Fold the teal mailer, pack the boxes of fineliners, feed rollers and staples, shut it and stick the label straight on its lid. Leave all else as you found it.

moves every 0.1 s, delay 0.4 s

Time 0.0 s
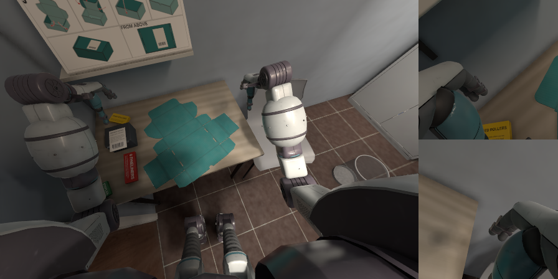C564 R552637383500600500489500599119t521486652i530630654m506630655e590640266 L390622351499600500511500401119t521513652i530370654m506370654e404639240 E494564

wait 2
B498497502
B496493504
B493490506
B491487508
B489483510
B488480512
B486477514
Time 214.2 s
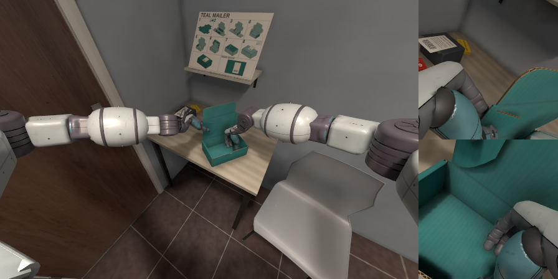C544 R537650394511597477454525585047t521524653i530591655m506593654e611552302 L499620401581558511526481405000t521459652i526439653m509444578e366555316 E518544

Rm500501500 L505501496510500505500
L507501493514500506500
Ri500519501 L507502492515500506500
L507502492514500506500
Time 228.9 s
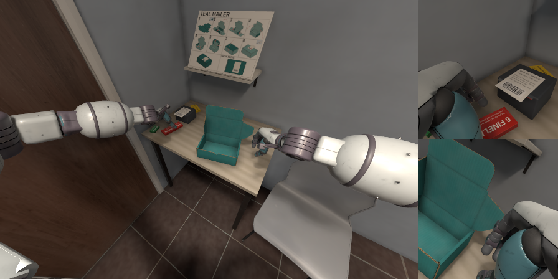C544 R558617359487597518507483598026t521535653i530581655m506581654e655556252 L441636435541586531552506415050t521491654i522394655m508446593e361554311 E518544

L499521501500498500500
hold
L500500500
hold
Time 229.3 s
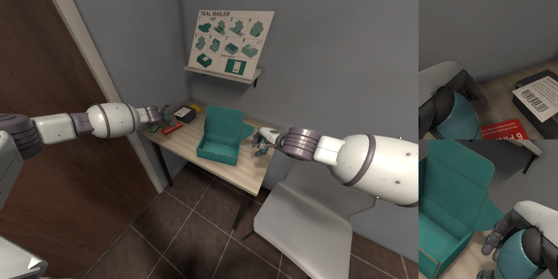C544 R558617359487597518507483598026t521535653i530581655m506581654e655556252 L435644443540584538569499428050t521491654i522394655m508446593e367559315 E518544

hold
hold
hold
L499499500
hold
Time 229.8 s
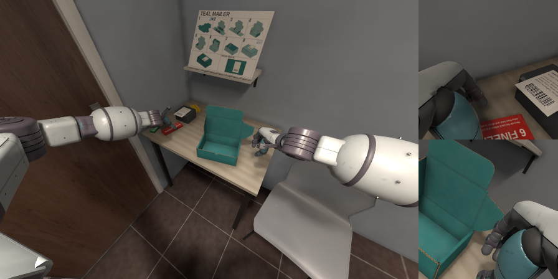C544 R558617359487597518507483598026t521535653i530581655m506581654e655556252 L435647443539584538570500428050t521491654i522394655m508446593e368562316 E518544

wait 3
L500503501
L501505501e503499502
L501506500
L500505500
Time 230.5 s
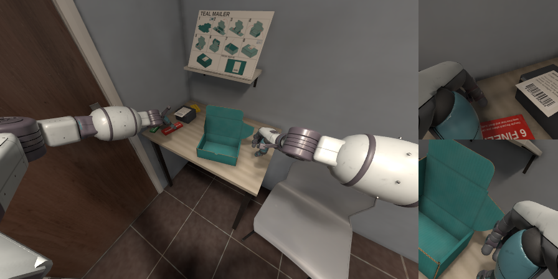C544 R558617359487597518507483598026t521535653i530581655m506581654e655556252 L435647443539584538570500428050t521491654i522394655m508446593e368562316 E518544

L500508499
L500506500
L501506500
L500506500
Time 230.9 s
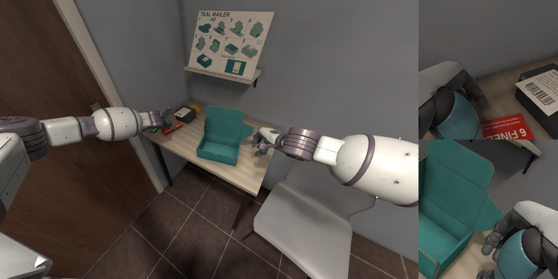C544 R558617359487597518507483598026t521535653i530581655m506581654e655556252 L435649443540584538570500428050t521491654i522394655m508446593e369562317 E518544

L500506500
L500506500
L500506500
L500506500
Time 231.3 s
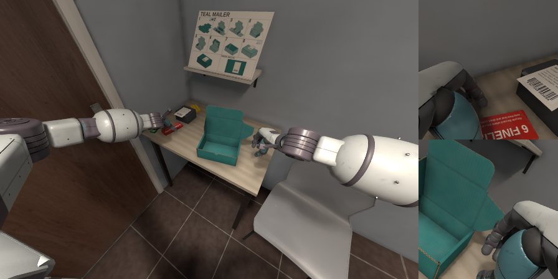C544 R558617359487597518507483598026t521535653i530581655m506581654e655556252 L435652443540584538570500428050t521491654i522394655m508446593e370563317 E518544

L500500500
L500500500i499499500
hold
hold
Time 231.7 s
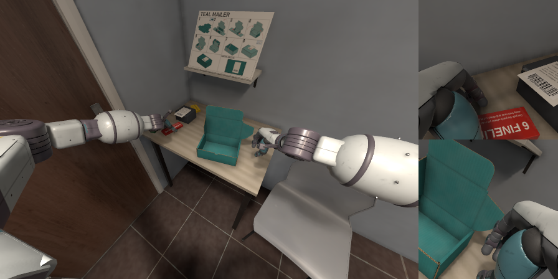C544 R558617359487597518507483598026t521535653i530581655m506581654e655556252 L435654443540584538570500428050t522491654i522394655m508446593e370564317 E518544

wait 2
Li500501500
L499500500t500496500i500504500
hold
Li500504500
